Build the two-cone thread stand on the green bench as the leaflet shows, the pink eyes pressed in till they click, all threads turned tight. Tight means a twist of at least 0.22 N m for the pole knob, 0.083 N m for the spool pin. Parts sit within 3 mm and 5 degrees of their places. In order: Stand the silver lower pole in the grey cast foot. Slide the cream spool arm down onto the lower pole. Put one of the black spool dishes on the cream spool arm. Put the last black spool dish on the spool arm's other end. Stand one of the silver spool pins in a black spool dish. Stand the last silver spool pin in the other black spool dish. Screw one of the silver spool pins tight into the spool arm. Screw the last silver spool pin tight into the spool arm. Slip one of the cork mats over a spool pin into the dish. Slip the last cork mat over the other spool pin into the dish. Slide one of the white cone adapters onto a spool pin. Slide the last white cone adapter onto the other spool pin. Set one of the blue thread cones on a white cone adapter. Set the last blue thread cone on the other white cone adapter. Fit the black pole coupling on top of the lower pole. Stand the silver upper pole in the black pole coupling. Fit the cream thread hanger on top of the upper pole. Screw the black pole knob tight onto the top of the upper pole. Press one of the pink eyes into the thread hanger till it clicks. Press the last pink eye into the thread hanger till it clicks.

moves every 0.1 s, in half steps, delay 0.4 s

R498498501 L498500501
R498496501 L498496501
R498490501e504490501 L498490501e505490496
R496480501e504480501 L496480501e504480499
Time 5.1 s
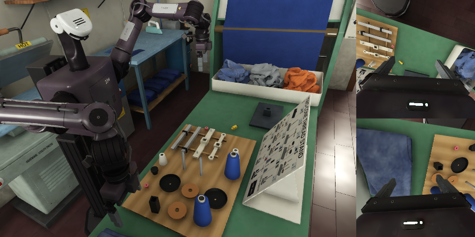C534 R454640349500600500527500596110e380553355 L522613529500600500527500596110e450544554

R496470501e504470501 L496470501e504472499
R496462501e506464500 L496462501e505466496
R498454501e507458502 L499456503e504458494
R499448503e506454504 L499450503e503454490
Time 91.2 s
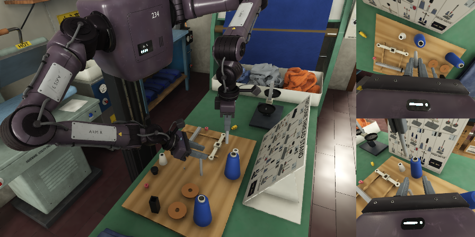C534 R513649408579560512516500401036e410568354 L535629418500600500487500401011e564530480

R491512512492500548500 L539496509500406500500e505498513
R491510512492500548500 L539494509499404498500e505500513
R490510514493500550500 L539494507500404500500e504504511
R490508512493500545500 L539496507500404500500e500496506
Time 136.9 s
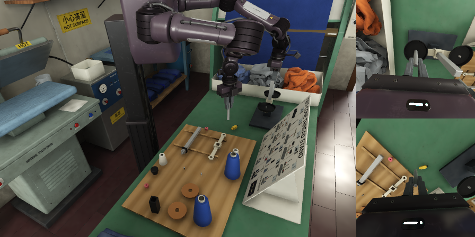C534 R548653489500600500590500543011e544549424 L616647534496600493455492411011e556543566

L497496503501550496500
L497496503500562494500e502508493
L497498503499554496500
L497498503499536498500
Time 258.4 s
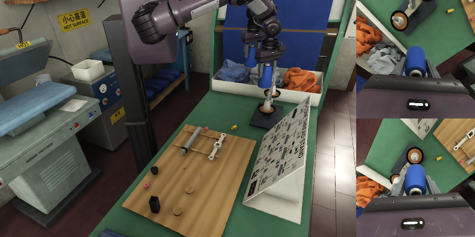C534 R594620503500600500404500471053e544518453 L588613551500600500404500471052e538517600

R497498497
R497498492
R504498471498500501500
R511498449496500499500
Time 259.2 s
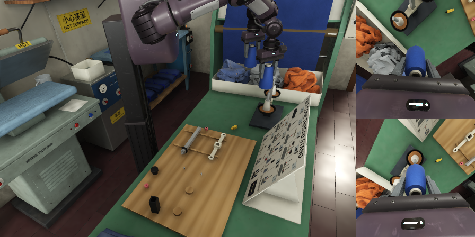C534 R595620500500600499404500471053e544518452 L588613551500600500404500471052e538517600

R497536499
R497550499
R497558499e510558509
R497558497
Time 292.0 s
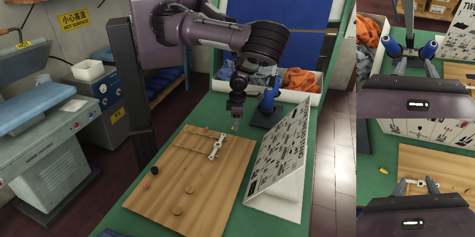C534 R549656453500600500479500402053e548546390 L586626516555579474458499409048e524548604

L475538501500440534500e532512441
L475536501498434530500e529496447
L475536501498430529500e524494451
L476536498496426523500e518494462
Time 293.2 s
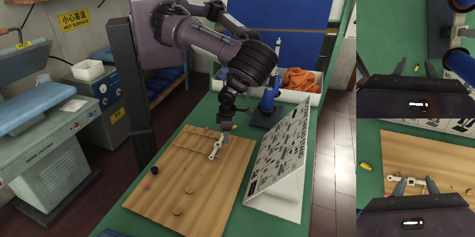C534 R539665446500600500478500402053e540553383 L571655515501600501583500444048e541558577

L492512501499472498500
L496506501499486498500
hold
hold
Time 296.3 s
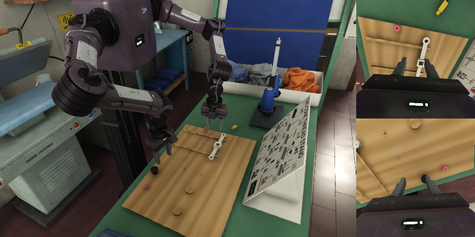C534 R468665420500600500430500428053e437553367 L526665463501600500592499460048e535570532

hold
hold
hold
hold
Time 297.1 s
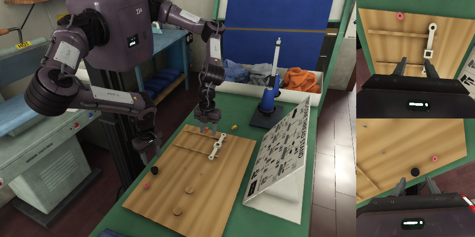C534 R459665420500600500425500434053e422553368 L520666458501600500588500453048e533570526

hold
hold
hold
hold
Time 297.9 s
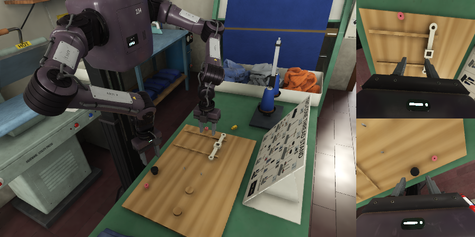C534 R458665420500600500425500434053e422553368 L519665458501600500588499453048e533570526

R500566506498498501500 L510550498500500500500
R499556504 L501548502
R499538503e501528508 L497534503
R499520503e491522505 L497520503
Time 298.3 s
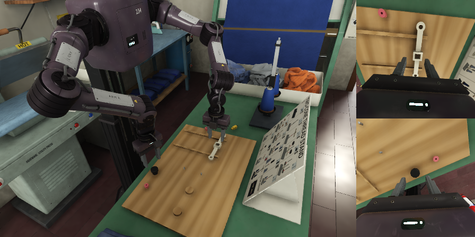C534 R459670420500600500425500434053e423555369 L530673454500600500589500454048e531571522

R498506501
hold
hold
R499500503500500500460 L499498503500500500460
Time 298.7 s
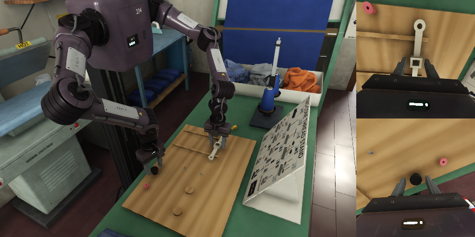C534 R459681420499600500425499433053e427562372 L530682454500600500589500454048e527575519

R499500503500500500460 L499498503500500500460
R499498503500500500460 L499498503500500500460
hold
hold
R499500503500500500460 L499500503498500501462
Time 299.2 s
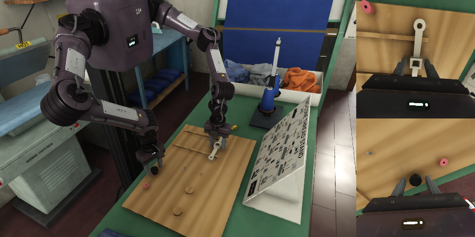C534 R459682420500600500426500433053e426564372 L530683454500600500589500454048e527576518

R499500503500500500467
hold
hold
hold
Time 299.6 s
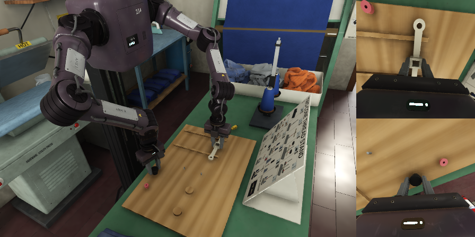C534 R459681420500600500426500433033e426564372 L530683454500600500589500454029e527576518

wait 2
R499492503 L499492503
R501480502500498500500 L499480503500502500500
R509454501499480498500 L503450501500518500500
R520430501500458500500 L504424499500538500500
R532420499498436501500 L508408497500562500500e528436500
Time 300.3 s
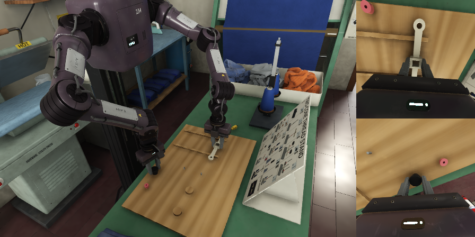C534 R459681420500600500426500433032e426564372 L530683454500600500589500454029e527576518

R540420498498418501500 L509404497500582500500
R544422499500408500500 L511402496500590500500
R544422499500408500500e530448500 L511404496500592500500
R544420499498408501500 L511402494500592500500
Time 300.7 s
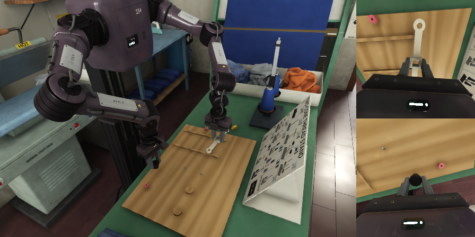C534 R461672420500600500437500422032e425559370 L531673453500600500581500442029e530571520

R544420499498408501500 L511402494502590499500e508414486
R542422498501408502500e514474503 L511404494500590500500e501390480
R542422498501408502500e522448507 L511402494500592500500e495394487
R542422498500408500500 L511402494500590500500e489410493
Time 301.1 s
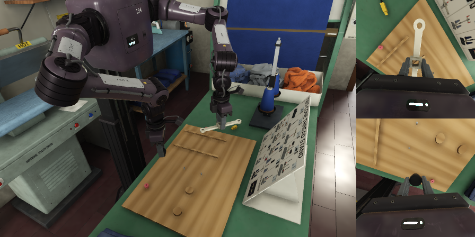C534 R472653419501600500507500400032e430548369 L534649451500600499520499402029e536555521

R544420499499408498500 L511404496500590500500e487428494
R545420501500408500500 L511402496500590500500e483432494
R544422499498410501500 L511402494500592500500
R536436500498424501500e523442521 L511404496502592499500
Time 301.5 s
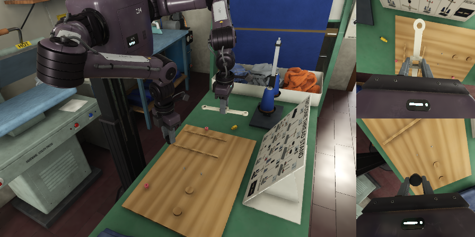C534 R480638418500600500563500423032e434538370 L536631450500600500460500408029e537533519

R528450500500442500500e516446520 L511404494502590499500e462420488
R517466500500462500500 L511402494500590500500e455418487
R506482500500480500500 L509402495500592500500e453430489
R501492502500492500500 L511402494501592502500e452440486
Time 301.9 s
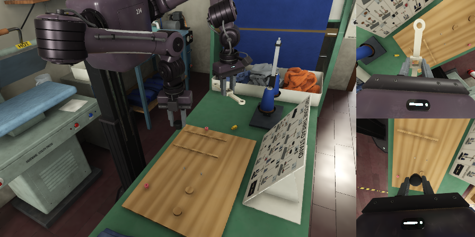C534 R490621417500600500598500482032e438526372 L539609448500600500411500455029e533517519

L511406496501588502500e449446483
L509420497500576500500e457458482
R499498503500500500500 L506438498500560500500e468474482
L504460501500538500500
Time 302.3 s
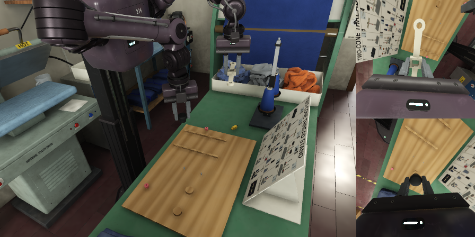C534 R494613417500600500599500513032e439518375 L542588446500600500403500523029e524499518

L503480503500520500500
L499492504500508500500
hold
hold
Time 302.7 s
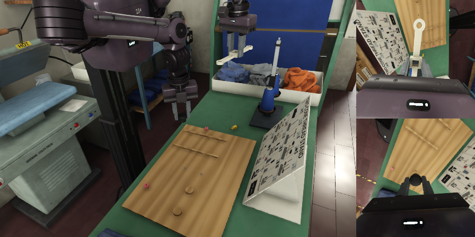C534 R494613417500600500599500514032e439518375 L544569444500600500433499574029e515489516

hold
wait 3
L498500505
hold
hold
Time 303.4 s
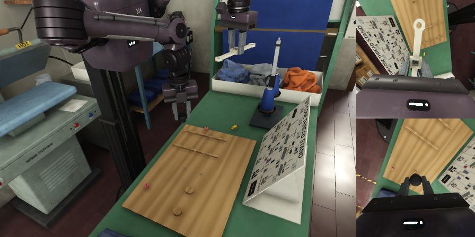C534 R494613417500600500599500514032e439518375 L544568444500600501438499578029e513488515

hold
B502502503
B509508514
B518516529
B526525542
B532532553
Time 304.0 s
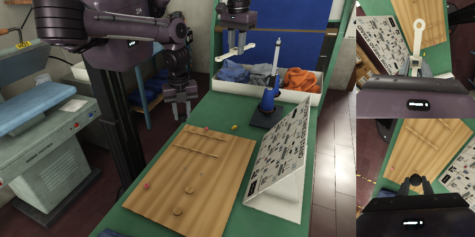C534 R494613417500600500599500514032e439518375 L544568444500600501437499578029e513488516

B537537561
B539540566
B538540566
R487496500 B536537561
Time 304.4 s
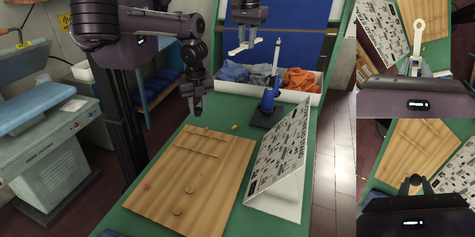C534 R513613427500600501597499524032e459518379 L560568459500600501430499572029e521488525

B532532554
B526526545
B519518532
B511510517
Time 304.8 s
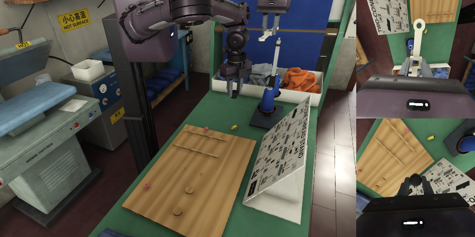C534 R546613452499600500591501541032e504518397 L587569492499600500419499558029e536488552

hold
hold
hold
hold
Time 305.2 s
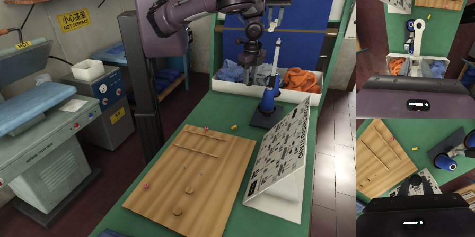C534 R567613475500600500585500553032e532518413 L601568521499600500411499546029e544488573

L505502509500500500500
hold
hold
hold
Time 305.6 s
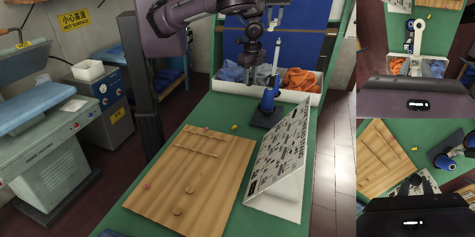C534 R567612475500600501585499553032e534518414 L601568520500600501411499546029e544488574

hold
hold
L496514499
L497532499497502499500
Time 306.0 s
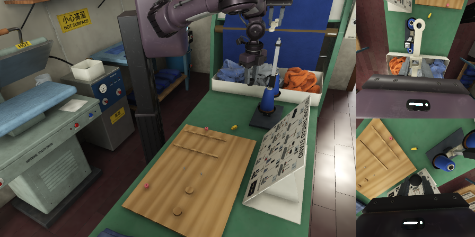C534 R568613476500600500584500554032e535518415 L603568522499600501411499546029e544488573

L498530501
L499514503
L496506501
hold
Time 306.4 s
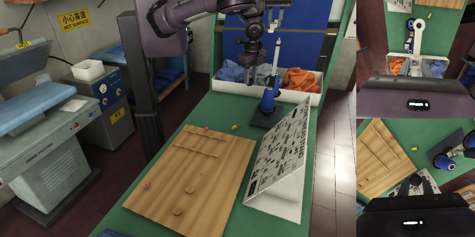C534 R567613475500600500585500553032e534518415 L602570521500600501411500546029e545488574

hold
hold
hold
hold
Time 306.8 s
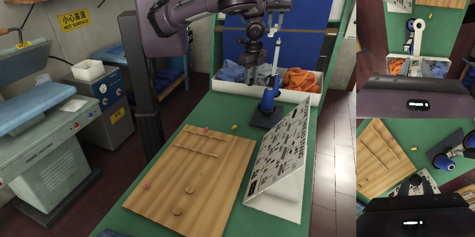C534 R568613476500600500584500554032e535518415 L602574521500600500412500547029e547490575

hold
L497500503
hold
L497498503
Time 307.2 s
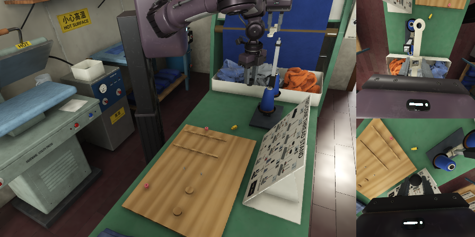C534 R568613476500600500584500553032e534518415 L602574520500600500412500547029e547490575

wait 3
L508506482
L520514463
L520520463
L513524476500500500500
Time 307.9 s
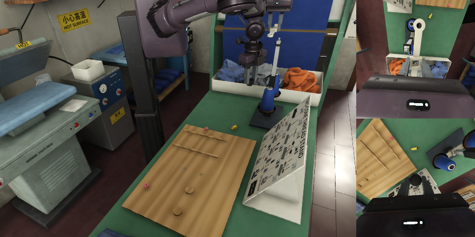C534 R568613476500600500584500554032e534518415 L602574521500600500411500547029e547490575

L504524492
L497520503
L496516506
L495514504
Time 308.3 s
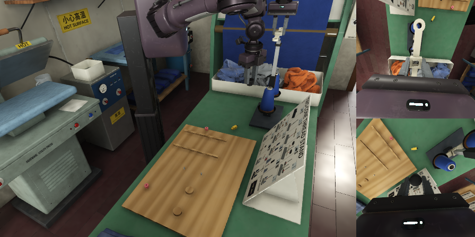C534 R568613475500600500584500554032e535518415 L606577514500600500412500547029e549494567

L497514503
L498514501
L498516501
L497514503
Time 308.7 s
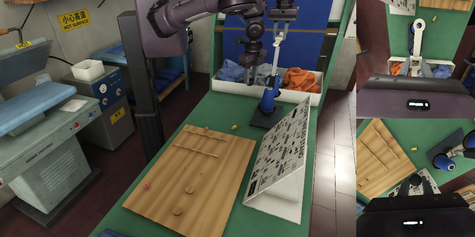C534 R568613476500600500584500554032e535518415 L606582513500600500412500547029e550496566

L496508506
hold
hold
hold
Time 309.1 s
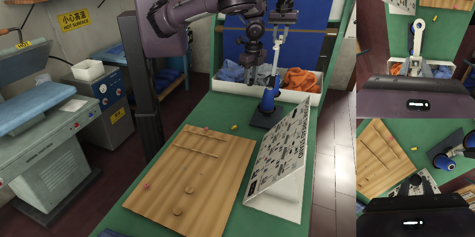C534 R568613475500600500584500554032e534518415 L606586513500600500411500546029e552498566

L498502501500500500517
hold
hold
hold
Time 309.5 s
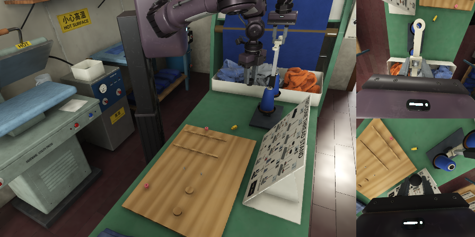C534 R568613476500600500584500554032e535518415 L606586513500600500411500546029e552498567

hold
L497498503
L495494504
L495486504
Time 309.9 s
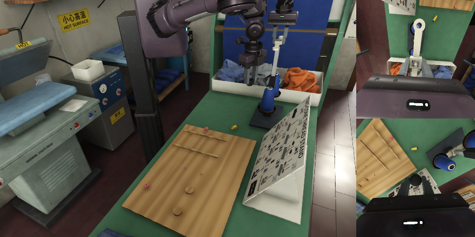C534 R568613476500600500584500554032e535518415 L606586513500600500411500546037e552498567

R503492503 L496474508500498500500
R533462503e507478519 L501458532500482500500
R565428504e506448534 L503450561500462500500
R579412507e506436547 L494470588498448501500
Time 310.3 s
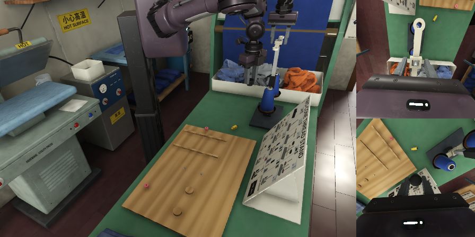C534 R568613476500600500584500554032e535518415 L606586513500600500411500546046e552498567

R582410508e507436555 L477498606500444500500
R581412513e511442564 L458524605500454500500
R578414520e514446578 L445538593500464500500
R570424540e522454594 L437546583500472500500
